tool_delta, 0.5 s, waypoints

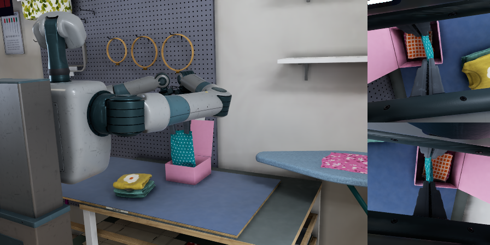R 1 382 1705, -3 98 18, 50 -14 86, 2. L -66 390 1739, 16 98 7, -49 14 -86, 2. Base. Camera 657, -1 20 98, 100 4 0

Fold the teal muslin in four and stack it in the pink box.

R499512508500500500498 L498489508500501500498 B500500500
